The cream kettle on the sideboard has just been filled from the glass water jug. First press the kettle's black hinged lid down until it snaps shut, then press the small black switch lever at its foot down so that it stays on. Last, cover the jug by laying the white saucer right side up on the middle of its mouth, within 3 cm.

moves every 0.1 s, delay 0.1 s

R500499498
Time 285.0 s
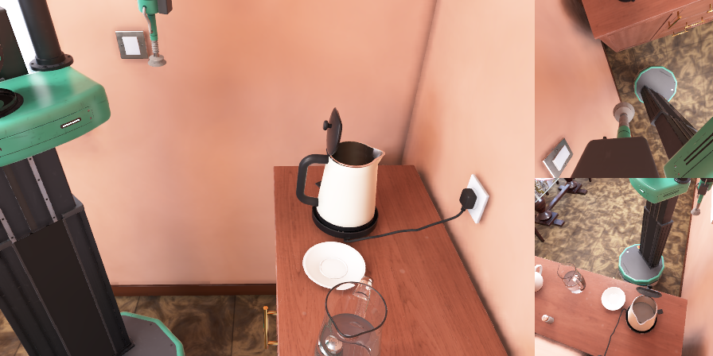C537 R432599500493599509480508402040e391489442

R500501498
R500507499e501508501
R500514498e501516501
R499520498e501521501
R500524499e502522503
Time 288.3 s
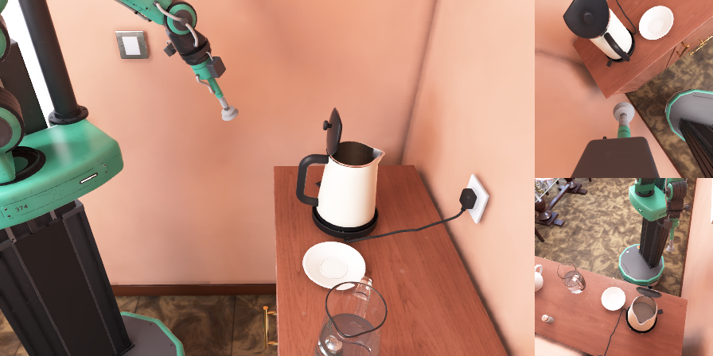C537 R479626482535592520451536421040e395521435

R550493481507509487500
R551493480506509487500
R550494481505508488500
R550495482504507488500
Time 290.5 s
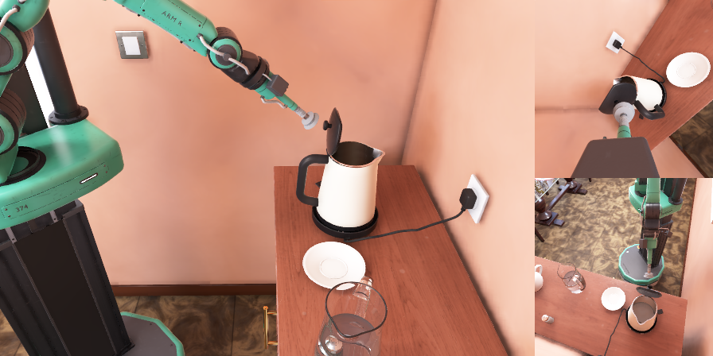C537 R525622465568571520452563439040e413530433

R517511507
R520511507
R520508505
R519503503500500501500
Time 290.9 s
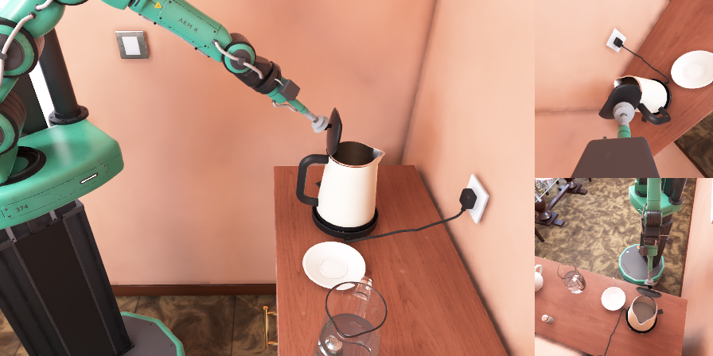C537 R532626468568571520452563439040e420535435

R522502502499500502500
R526505502499501504500
R526509501499501506500
R526511501498501506500
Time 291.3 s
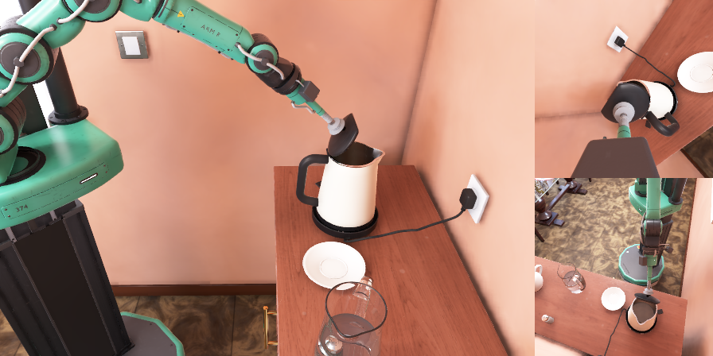C537 R542628470565574519449560439040e428543437

R523514500498501506500
R519516500498501506500
R514518500499500504500
R510518500500500502500
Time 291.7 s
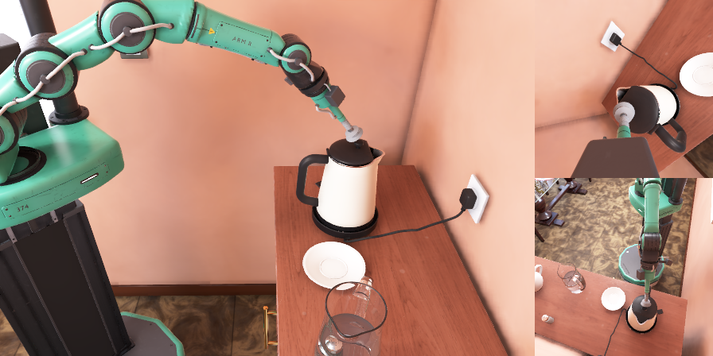C537 R553635470557581515442553438040e439558439

R508517500
R506515501
R503515501
R500515500
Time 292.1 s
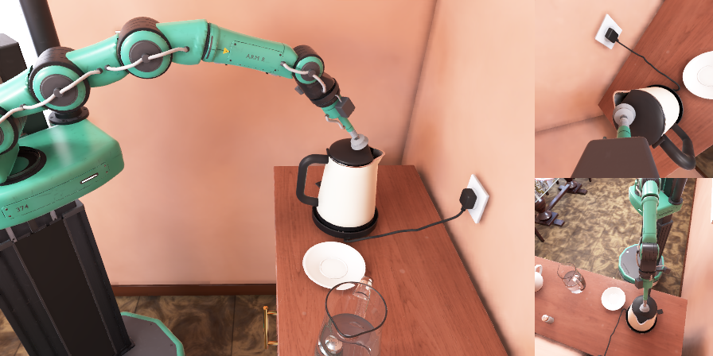C537 R558642471556582515441552438040e444569439

R498515500
R497516500
R497517499
R496519499499500501500
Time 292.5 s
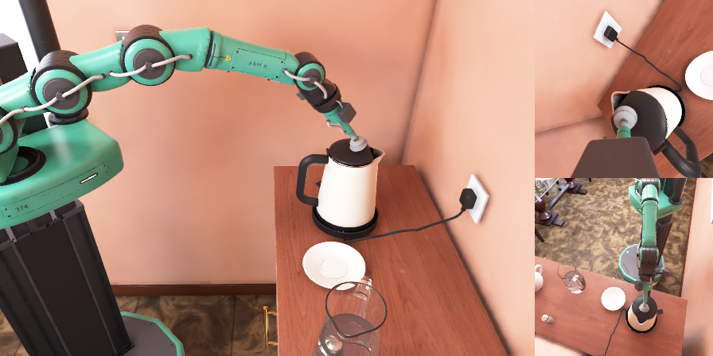C537 R559645471556581516441553438040e444572440

R496518499
hold
hold
R493509499
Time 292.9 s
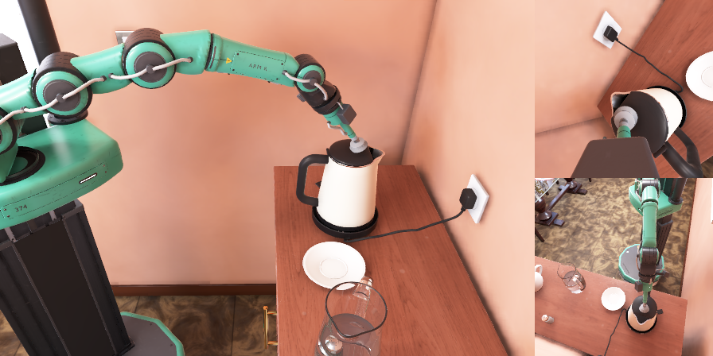C537 R559645471557581515442552438040e445573440

R490500498
R489488497
R489477497
R490475500500499499500
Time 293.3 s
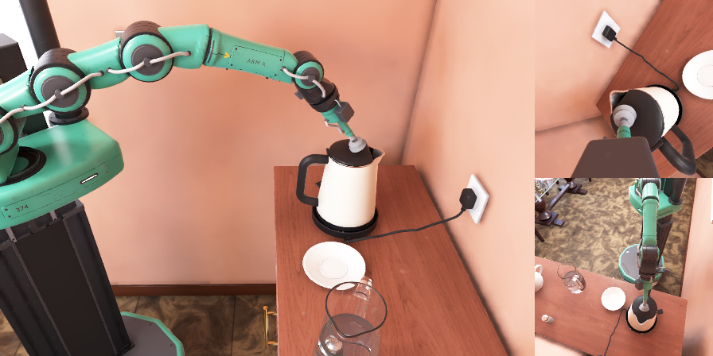C537 R557643470555582515441551438040e443569440

R488480505500497499500
R481487514498494499500
R474490523497491498500
R469498531496488497500
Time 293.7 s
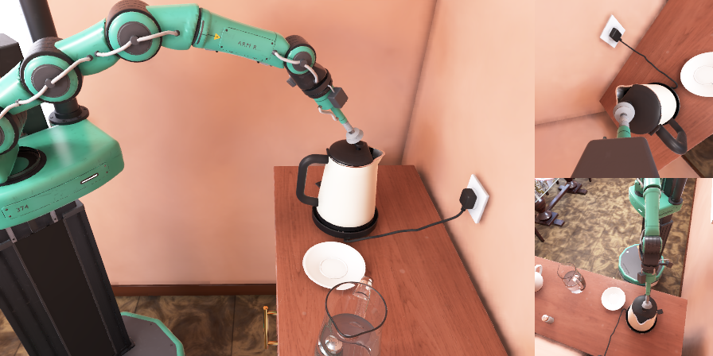C537 R552635473556582517444551435040e439559440

R467507535495485497500
R471520534494484496500
R478531531494484495500
R486541524494486495500
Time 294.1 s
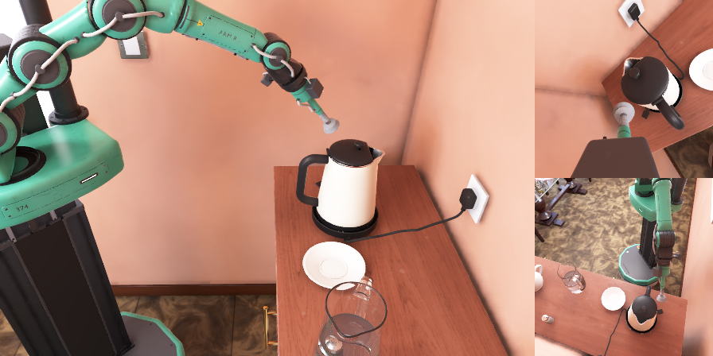C537 R539639488556580522462548421040e432552445

R493547519494487495500
R500549512495488495500
R504549506495490495500
R507550500495492495500
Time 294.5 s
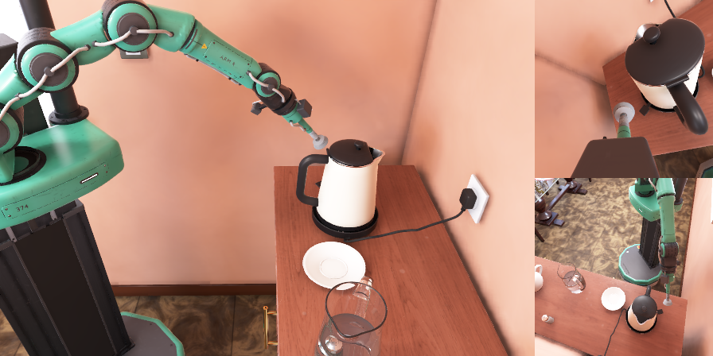C537 R536658497557578526482542411040e436562450

R509548497495493496500
R509541495497495497500
R508533497498497497500
R507526499
